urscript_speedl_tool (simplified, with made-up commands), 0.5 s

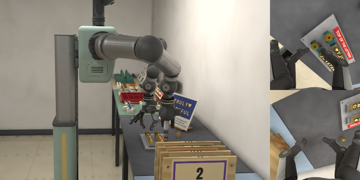R 155 481 1413, 1 100 5, 15 -5 99, 45, tips 0 -32 145, 23 103 129, 0 30 147, -23 101 131. L 83 541 1740, -1 100 0, 82 0 -57, 31, tips 0 25 145, 23 -99 133, 0 -23 146, -23 -99 132. Base. Camera 611, 0 19 98, 100 -2 0

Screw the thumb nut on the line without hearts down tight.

right: speedl(in_tool([0.000, 0.000, 0.000, 0.00, 0.00, 0.00]), a=5)
right: rq_move(164)
right: set_thumb([0.000, 0.000, 0.000])
right: set_index([0.000, 0.000, 0.000])
right: set_middle([0.000, 0.000, 0.000])
right: set_ring([0.000, 0.000, 0.000])
left: speedl(in_tool([0.146, -0.097, -0.096, 0.03, -0.01, 0.00]), a=5)
left: rq_move(134)
left: set_thumb([0.000, 0.025, 0.000])
left: set_index([0.000, -0.002, -0.001])
left: set_middle([0.000, -0.025, 0.000])
left: set_ring([0.000, -0.002, -0.001])
set_base([0.000, 0.000, 0.000])
